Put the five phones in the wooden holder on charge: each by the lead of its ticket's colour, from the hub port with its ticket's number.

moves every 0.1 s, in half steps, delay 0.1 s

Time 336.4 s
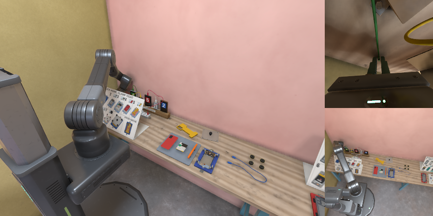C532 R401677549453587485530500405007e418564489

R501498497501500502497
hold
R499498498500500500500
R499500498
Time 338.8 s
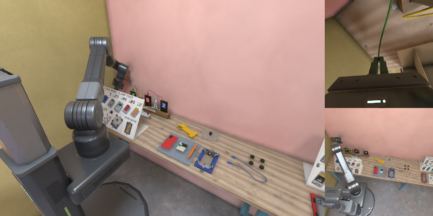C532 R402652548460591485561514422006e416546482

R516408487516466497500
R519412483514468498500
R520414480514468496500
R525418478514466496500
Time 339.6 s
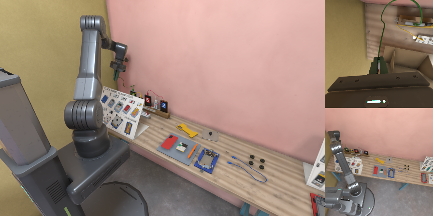C532 R412617540471595489591524467006e418521464

R543462468514466496500
R546478469514466496500
R547494469514466496500
R547510469511466495500
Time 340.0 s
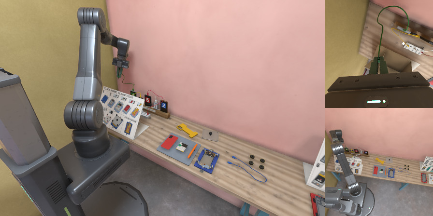C532 R421610534476597493597524495006e421513456

R547522469511466495500
R546538471511464495500
R543550473512464497500
R539564474512466497500
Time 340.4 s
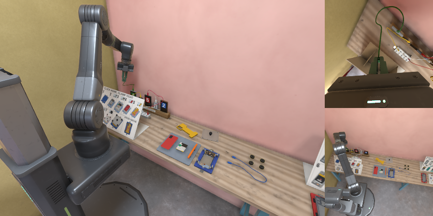C532 R432617528480598495595520523006e424511453

R534572479511466495500
R529578481511464495500
R525582483511464495500
R520588487511466495500
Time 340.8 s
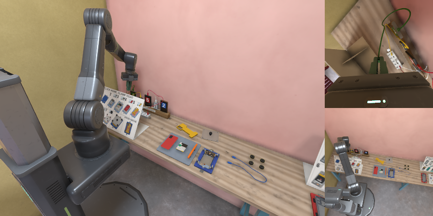C532 R439634524484599498586515549006e427514457

R517590488512466497500
R513590490512466497500
R512590493511466495500
R510586493511468495500
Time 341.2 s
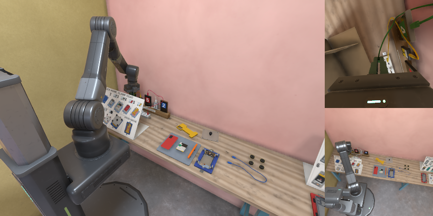C532 R442654522486599503570508571006e430522465

R507576495511470495500
R505554496509478496500
R502534495506486498500
R501516497
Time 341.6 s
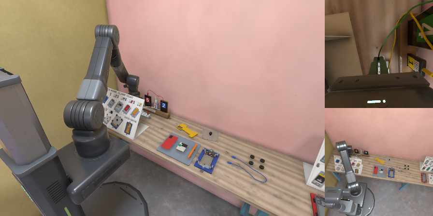C532 R444669521488599507555501584006e430531472

hold
hold
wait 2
R501502497
R501508497
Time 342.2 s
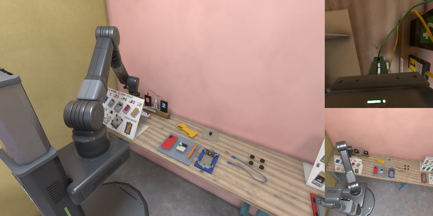C532 R444670521489599507554500584006e431532473

R500514496
R500516496501500502500
R503514497
R505508496
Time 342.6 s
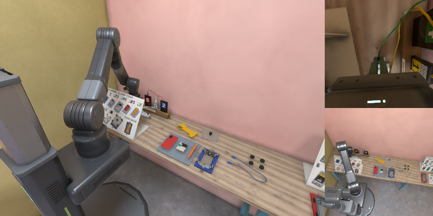C532 R444673521488599507554500584006e431534475

R506500493
R509494492
R512492493
R517492488
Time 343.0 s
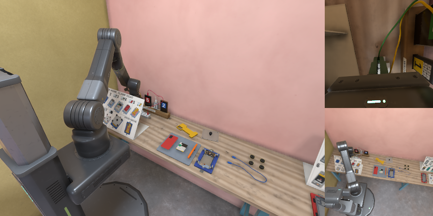C532 R445674520487599508554500584006e432535475

R520492485
R520494485
R517496488
R511498491
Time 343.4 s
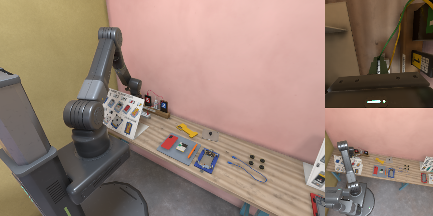C532 R448673518487599508554500584006e434533474

hold
hold
hold
R505500496499500498490
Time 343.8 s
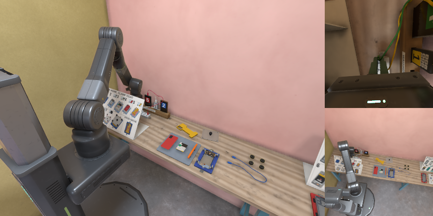C532 R448673518487599508554500584006e435533473

R503498497
R502496495
R501492493
R503488488501500502500
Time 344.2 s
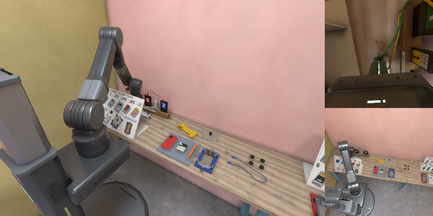C532 R448673518487599508554500584005e434533473

R516486478
R536488467500500500500
R551492461
R557498460
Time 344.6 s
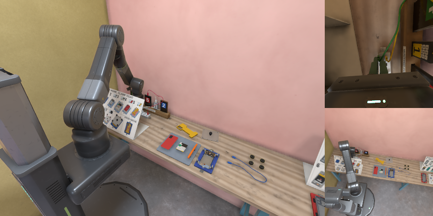C532 R453670513486599509554500584005e440530470

R558498462
R555498465
R542498477
R532500493
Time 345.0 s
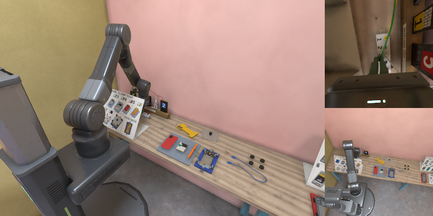C532 R464670506486599509554500584005e447529468

R523500508
R516498517
R510498518
R507498510
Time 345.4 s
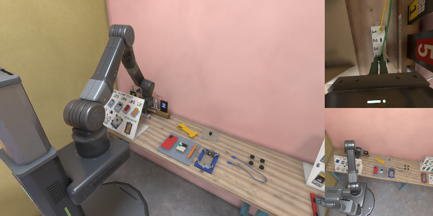C532 R470670508486599509554500584005e450531468

hold
hold
R499500498
hold
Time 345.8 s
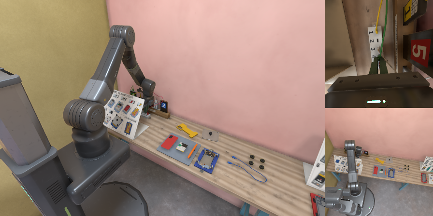C532 R470670509486599509554500584005e450531468

hold
hold
hold
R497498499
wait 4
R502500499
R502502499
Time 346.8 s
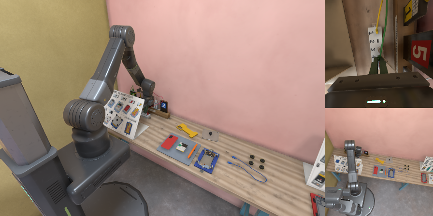C532 R470670509486599509554500584005e450531468

R502504499
R502506499
R500510500
R499512498
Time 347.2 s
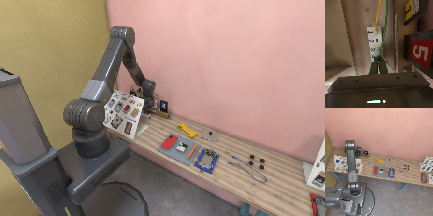C532 R471672509486599509554500584005e451532469

R499518498
R499522498499500498500
R499524498
R499526498
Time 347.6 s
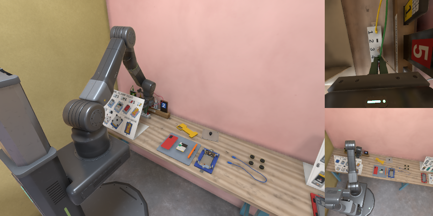C532 R471672509485598510553500585005e451532469

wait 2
R499520498
R499516498
R501508497
R501500497
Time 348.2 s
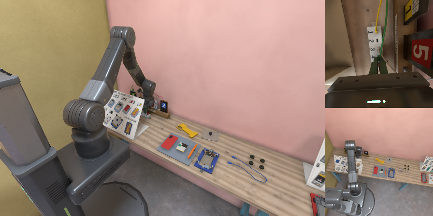C532 R471672509486599509553500585005e451532469

R501498497498500494500
R501496497497500493500
R499500498
R501506497499500498500
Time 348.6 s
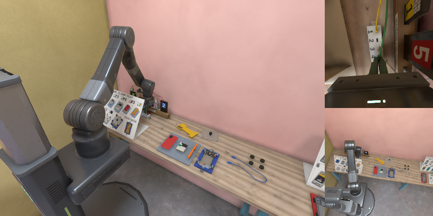C532 R471672509489599507553500585005e449532469

R501512497499500498500
R501514497
R501514497499500498500
R501512497
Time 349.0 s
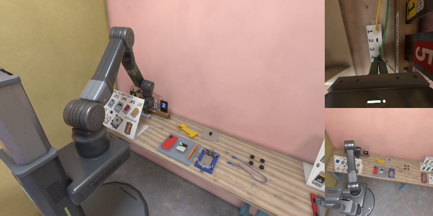C532 R471673509490599507553500585005e449533470

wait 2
R501514497
R501516497
R501520497
R501522497497500497500
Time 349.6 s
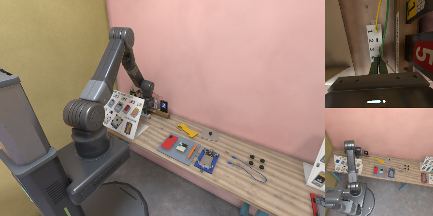C532 R471673509489599507553499585005e449533470

R501524497
R501526497
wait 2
R501518497
R501512497499502498500
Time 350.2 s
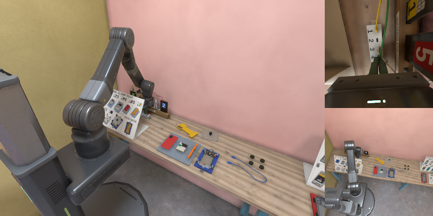C532 R471673509489599507553500585005e449533470

R501504497
R501496497500500500500
hold
hold
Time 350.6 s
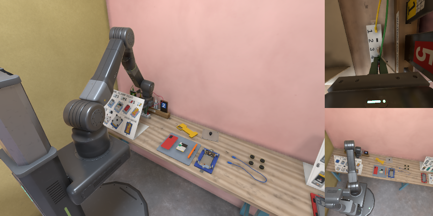C532 R471673509489599507553500585005e449533470

R501502497
R501506497
hold
R501506497499500498510
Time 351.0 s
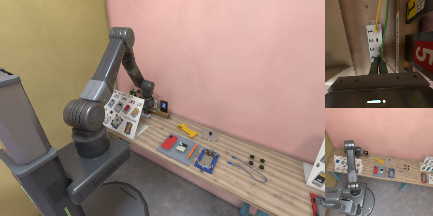C532 R471673509489599507553500585005e449533470

R501504497
R501502497
R499500498
R499494498
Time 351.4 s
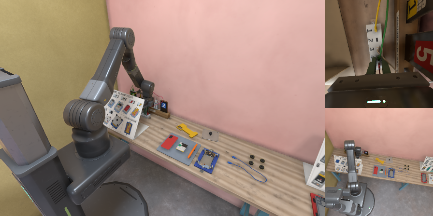C532 R471674509490599507553500585015e449533470

R499488498
R499480498
R499468498
R501456497
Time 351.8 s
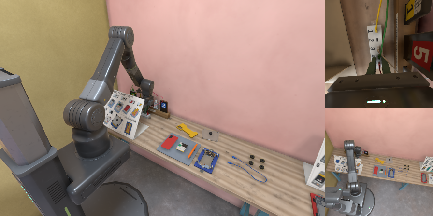C532 R471670509490599507553500585015e449532469

R497444493
R493436488
R489432481
R486434478
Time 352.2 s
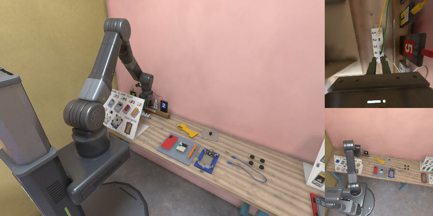C532 R470658507490599507553500585015e447523463

R487448480
R492468486
R497486493
hold
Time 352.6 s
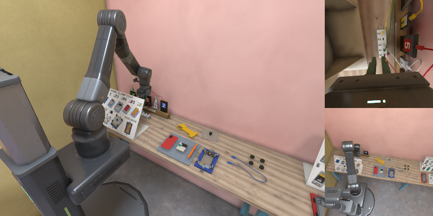C532 R468648504490599507553500585015e443515455

R499498498
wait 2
B500492500
B500478500
B500462501
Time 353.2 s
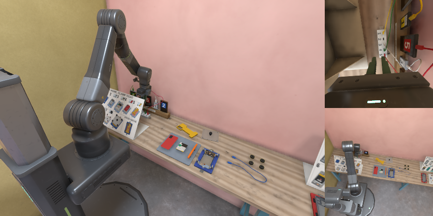C532 R469648503490599506553500585015e447514452

B500451501
B500445502
B500445502
B500450501
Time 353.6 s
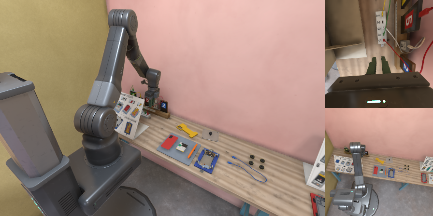C532 R487648491490599507553500585015e466514440

B500459500
B500472501
B500487501
hold
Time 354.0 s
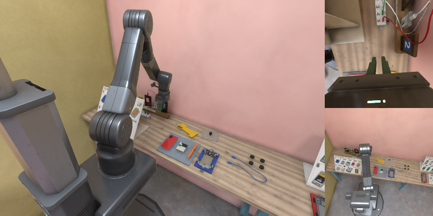C532 R501648482490599507552500585015e476514433

hold
hold
hold
hold
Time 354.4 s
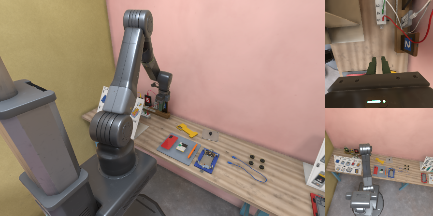C532 R500648483490599506552500585015e476514433

hold
hold
R506500493498504501508
R513500486496510502500
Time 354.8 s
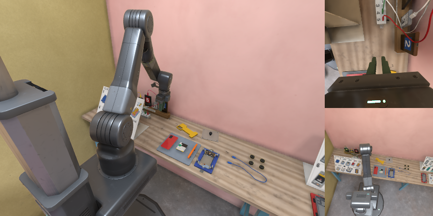C532 R500648482490599506553500585015e476514433

R525502476493520503500
R534504468490526507500
R539504464488530507500
R542504460487534506500
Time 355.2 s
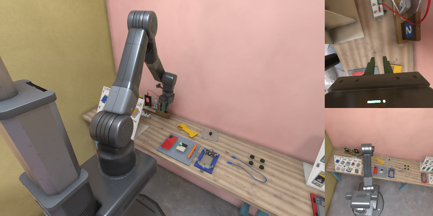C532 R507649477487599502566507575023e480515433

R542506460487534506500
R543506459486534508500
R543506459486534508500
R542504462487534506500
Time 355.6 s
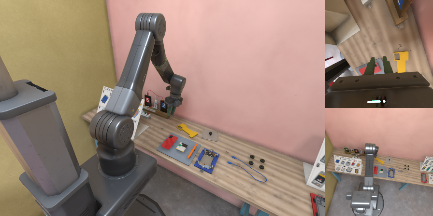C532 R516650469481598496582518554023e489517432

R542504460487534506500
R542506460487534506500
R542506460487534506500
R542506460485532506500
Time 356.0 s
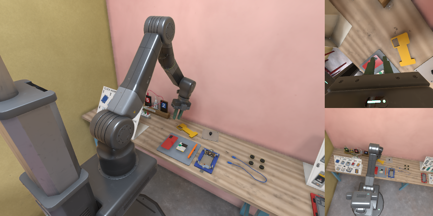C532 R527652459474596492593527525023e500520429

R542506460486532508500
R542504462488534507500
R542504460487534506500
R542506460487534506500
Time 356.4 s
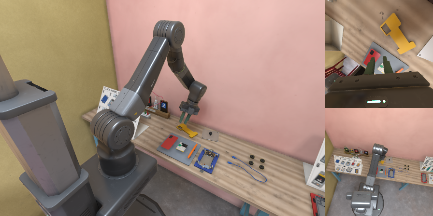C532 R536653451466594490594534498023e509524426

R542506462487534506500
R542504462487534506500
R542504460487534506500
R542504460487534506500
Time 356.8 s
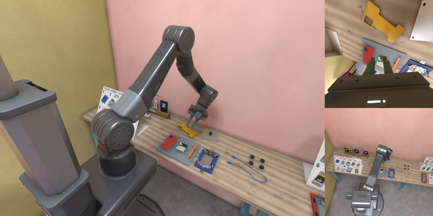C532 R545655443460591490589536474023e516527423

R542504462488534507500
R542504460488534507500
R542504460487534506500
R542504460487534506500
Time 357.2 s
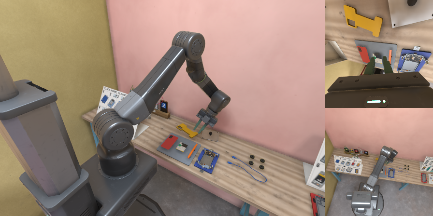C532 R555656435453588493577537448023e526532418

R542502462487534506500
R543504459488534507500
R543504459488534507500
R542502460487534506500
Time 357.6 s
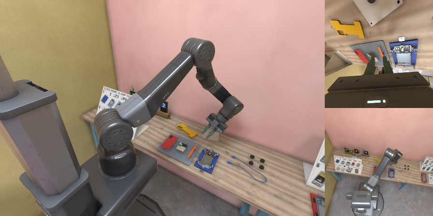C532 R566657425446584499555534424023e537538409

R542500462487534506500
R542502460487534506500
R543504459488534507500
R542502460488534507500
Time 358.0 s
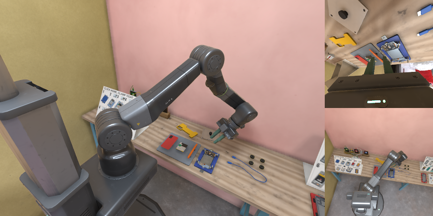C532 R575657417443582504535529411023e542542404

R542504462487534506500
R541504463487534506500
R541506463488534507500
R541508463488534507500
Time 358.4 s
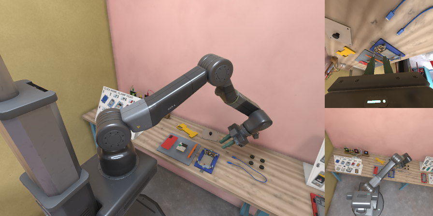C532 R584659409441580512509521403023e549549396

R539510464487534506500
R535514465487534506500
R534516468488534507500
R530518469488532507500
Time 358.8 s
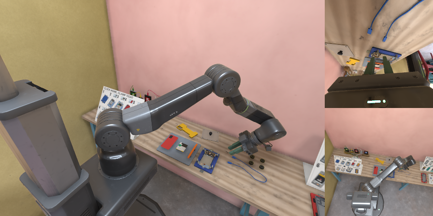C532 R593662401441578520482511402023e554556389

R527520473490532507500
R522520480490528507500
R515518485493520505500
R508510492496514502500
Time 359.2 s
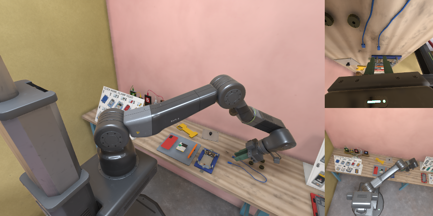C532 R599666396441577527460502408023e558564383

R502504495498508501500
hold
hold
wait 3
R496496502
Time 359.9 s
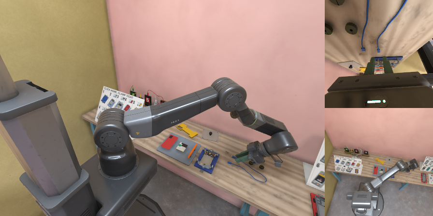C532 R600668395442576529456500410023e559566381

hold
hold
hold
R494506502
R489516505
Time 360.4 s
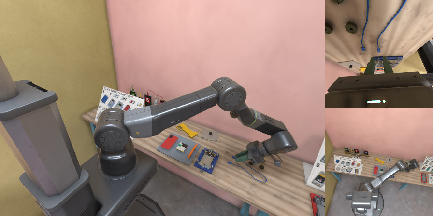C532 R600667395442576529456500410023e559566381

R482528508497498499500
R477534508
R480534509
R483530507
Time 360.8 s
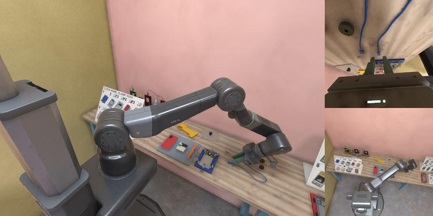C532 R597673397442577527457499410023e559567383

R485520505
R490512502
R496504502
hold
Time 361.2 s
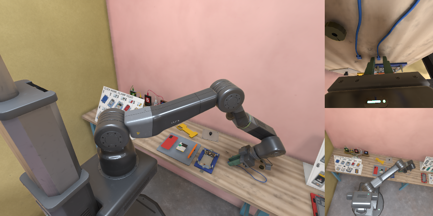C532 R594678398442577527457500410023e560569384

R496502502500500500477
hold
hold
hold
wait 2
